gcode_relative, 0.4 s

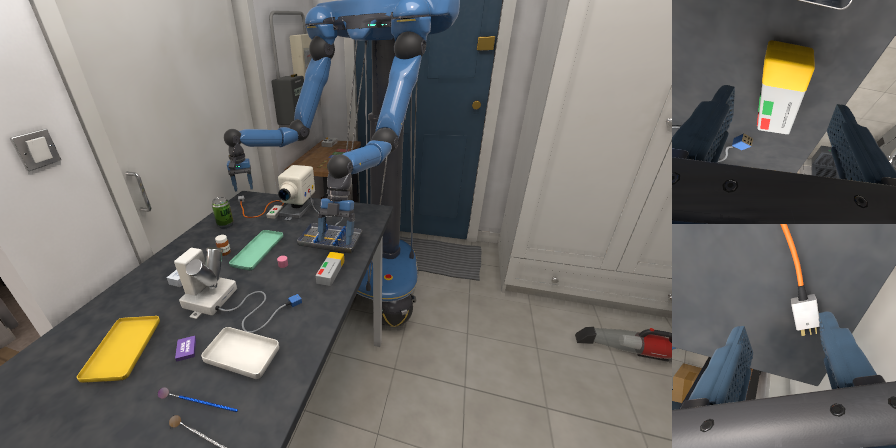R 541 -343 868, -1 0 -100, 76 -65 0, 58. L 684 301 891, 35 12 -93, -33 94 0, 80. Base. Camera 1387 906 1471, -66 -56 -49, -62 78 -6

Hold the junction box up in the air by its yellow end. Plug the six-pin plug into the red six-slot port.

T1 G91 G1 X10.8 Y-11.5 Z-2.5
T2 G91 G1 X-0.4 Y1.1 Z-0.4
